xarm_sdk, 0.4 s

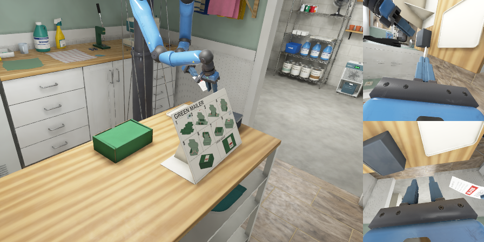R 586 -65 185, 0 44 -90, -100 -7 -3, 30. L 388 16 196, 88 -23 -41, -43 -4 -90, 0. Base. Camera 1363 -1209 711, -57 66 -48, 73 68 8
right.set_servo_cartesian([586.5, -64.8, 185.3, -177.8, 25.8, -84.9])
right.set_gripper_position(270)
left.set_servo_cartesian([387.9, 16.5, 195.9, -114.2, -7.6, -101.3])
left.set_gripper_position(2)
base.move(0.0, 0.0, 0.0)

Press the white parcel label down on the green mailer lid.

right.set_servo_cartesian([586.8, -65.9, 185.0, -177.8, 25.9, -84.9])
left.set_servo_cartesian([388.4, 15.3, 196.0, -114.2, -7.6, -101.2])
left.set_gripper_position(0)
base.move(-7.0, -60.4, 0.0)
